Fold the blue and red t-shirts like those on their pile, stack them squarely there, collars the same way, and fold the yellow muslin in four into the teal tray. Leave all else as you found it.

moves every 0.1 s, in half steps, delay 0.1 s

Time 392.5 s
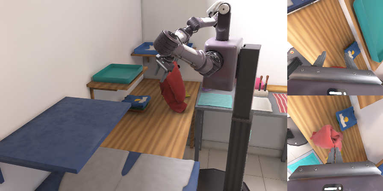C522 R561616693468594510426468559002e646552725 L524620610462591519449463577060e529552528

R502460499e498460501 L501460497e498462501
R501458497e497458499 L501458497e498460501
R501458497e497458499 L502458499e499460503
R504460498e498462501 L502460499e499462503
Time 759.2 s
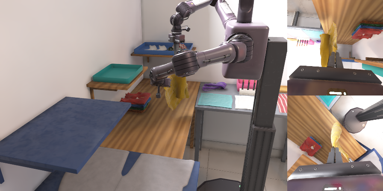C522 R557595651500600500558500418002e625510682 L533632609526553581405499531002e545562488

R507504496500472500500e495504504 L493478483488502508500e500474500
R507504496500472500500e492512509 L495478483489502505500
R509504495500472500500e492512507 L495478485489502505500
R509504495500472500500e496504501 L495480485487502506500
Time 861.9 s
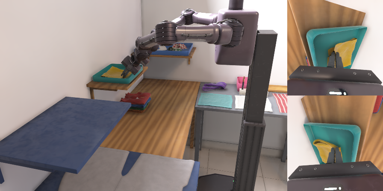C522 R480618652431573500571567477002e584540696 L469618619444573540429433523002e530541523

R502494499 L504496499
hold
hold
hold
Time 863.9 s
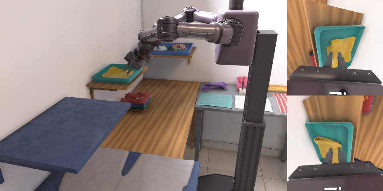C522 R486611650435576499574563476016e587536698 L475611617447576538426437524016e531536521

R508478498e496490495 L508478498499500498500
R508480498499500498500 L508480498499500498500
R508480498499500498500 L508480498499500498500
R508478498499500498500 L506478498499500498500
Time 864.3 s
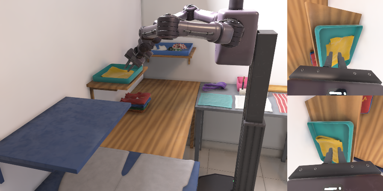C522 R488607649436577498575562476016e587532698 L477607617449577538425438524016e532533520

R506478498499500498500 L506478500499500498500
R506478498499500498500 L506478498499500496500
R506476498499500498500 L506478498
R506476498499500498500 L506476498
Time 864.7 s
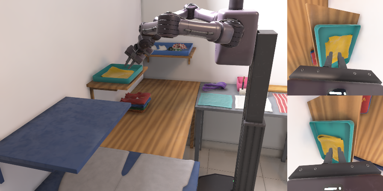C522 R488603649437578498576560476016e588531698 L477603617450578538424440524016e532532520

R504480499499500498500 L506478498499500498500
R504482499499500498500 L504482499
R504486499 L503486501
R502490499 L503490501
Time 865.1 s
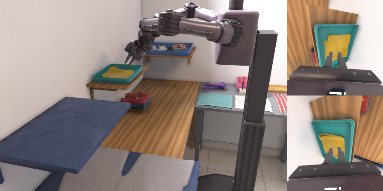C522 R489598649439579498577559475016e588529698 L478598617451579537423441525016e532530520

R502494499 L504494499
hold
hold
L502498499
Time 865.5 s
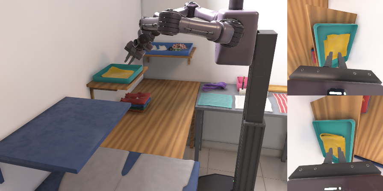C522 R489597649439579498577559475016e588529698 L478597617451579537423441525016e533529520

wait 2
R494500502499500498497 L506496494500500500540
R485500505 L509492489500500500540
R473500507502502499500 L513486481500500500540
R463502510502502499500 L517484474502502499540
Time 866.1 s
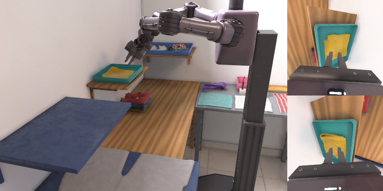C522 R487597650440580497577558475016e587529697 L478596616451579537423441525016e533529518

R455504510e471500469 L519482467502502499538
R451504511502502499500 L522482464
R452504513 L526482462501500497500
R454506515501502497500 L526482462501502497540
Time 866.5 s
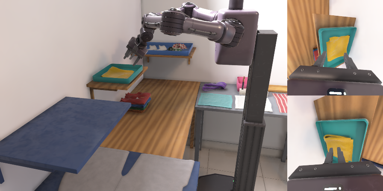C522 R477598652440580499578558475013e582529691 L482593609452579538423441525060e535528511

R456508514 L528484462502502499540e519498460
R458508513502500499500 L527486460502502499536e521494462
R460508513 L529486459e521502462
R462508512502502499500 L532486461502502499500e521508462
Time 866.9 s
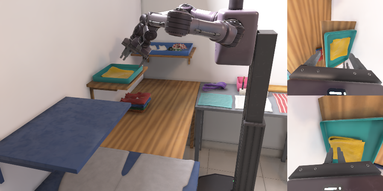C522 R466601655442581500578557475013e576531683 L487590601453579540423441525100e540528501

R462510512 L532490461e525508459
R462512512 L533490458
R466516513 L534490456502500499500
R468514512 L535490457502502499500
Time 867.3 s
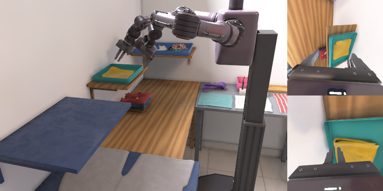C522 R456603657442582501579556475013e570535674 L494588591454578541423441525110e546529491

R474514510503502501500 L534492462
R480512509 L530494468
R488508508 L522496476502500499500
R495504506 L516496484
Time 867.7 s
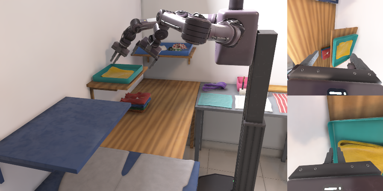C522 R449607659442581503578557475013e565541662 L500586582454578543423441525110e554532482

L510496493
L506498500
hold
R509500503
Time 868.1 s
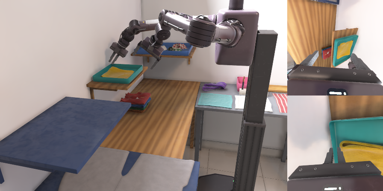C522 R447607660442581503578557475013e564544656 L502586580454578543423441525110e557534479

hold
hold
hold
hold
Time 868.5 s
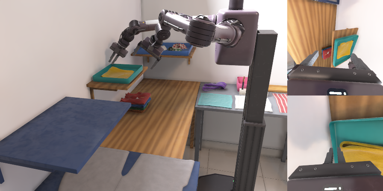C522 R447608660442581503578557475013e564544655 L502586580454578543423441525110e557534479

hold
hold
L505498503
hold
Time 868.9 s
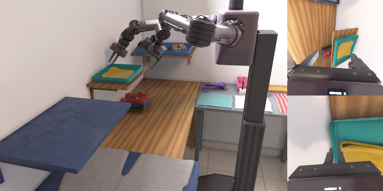C522 R447608660442581503578557475013e564544655 L502586580454578543423441525110e557534479

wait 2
R513498500
R513500500
R515502500
R516506499
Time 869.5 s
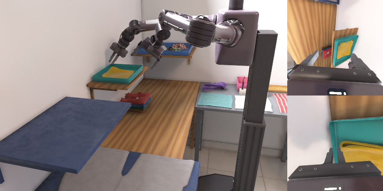C522 R447608660442581503578557475013e564544656 L502586580454578543423441525110e557534479

R516506499
R516508497
R514508498
R512508498498498501500
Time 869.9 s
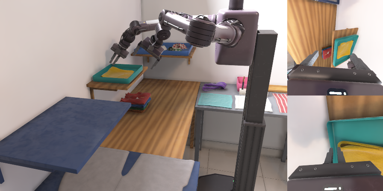C522 R448609659442581503578557475013e565543660 L502586580454578543423441525110e557534479

R510508499
R511508501
R510508499
R509508501
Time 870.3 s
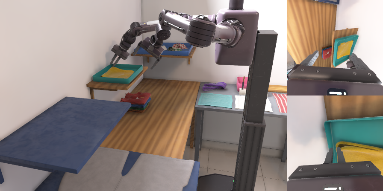C522 R449612659442581502578557475013e565543662 L502586580454578543423441525110e557534479

R507508502
R507508502
R509510501
R509510501
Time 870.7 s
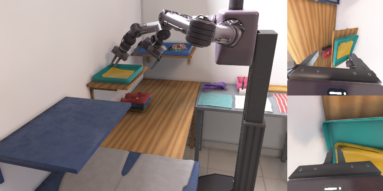C522 R449614659442581502578557475013e565545662 L502586580454578543423441525110e557534479

R509510501
R508508499501500502500
R508508499
R507510502
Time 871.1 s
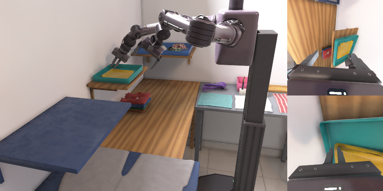C522 R449616659441581502578557475013e565546662 L502586580454578543423441525110e557534479

R507510502
R509510501
R509510501
R507508502
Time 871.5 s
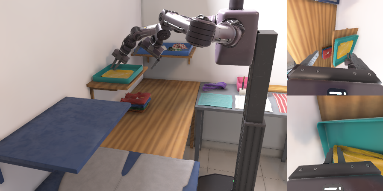C522 R449619659441581502578557475013e565548662 L502586580454578543423441525110e557534479

R507504502
R509504501
hold
hold
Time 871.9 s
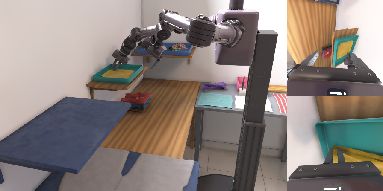C522 R449620659441581502578558475013e565548661 L502586580454578543423441525110e557534479

R507504502499500498507
R507500502
R507496502500500500513
R505490503500500500500
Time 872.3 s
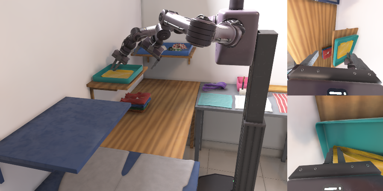C522 R449620659441581502578557475013e565549660 L502586580454578543423441525110e557534480

R508482504
R511478501
R511470503500502500514
R513472502
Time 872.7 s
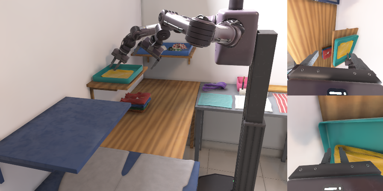C522 R449617659441581502578557475026e565547661 L502586580454578543423441525110e557534479

R513472502500500500500
R515476501
R515476500
R515476501499498503500
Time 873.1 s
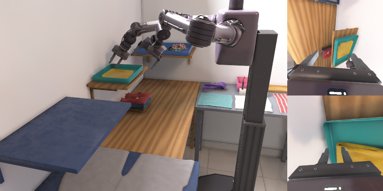C522 R450611659442581503578557475040e566543664 L502586580454578543423441525110e557534479

R517476501
R518476503
R517476501498500501500
R518478498
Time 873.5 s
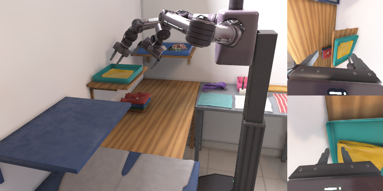C522 R452606659441581502578558475040e568539670 L502586580454578543423441525110e557534479

R521478500498498501500 L503498501
R521478500
R521478502
R521480502499500503500e509484514
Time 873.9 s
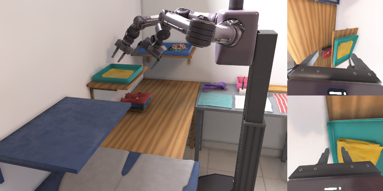C522 R455602659441580500578558475040e570536675 L502586580454578543423441525110e557534479

R519484500
R517488501
R513492500
hold
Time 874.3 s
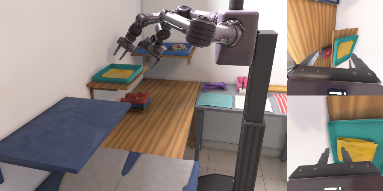C522 R459598658440580500577558475040e573533679 L502586580454578543423441525110e557534479

R504498501
hold
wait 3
R505498503
R508498504
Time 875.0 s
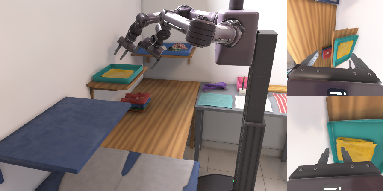C522 R459598658440580500577558475040e573533679 L502586580454578543423441525110e557534479

hold
hold
hold
R513494502500498500540
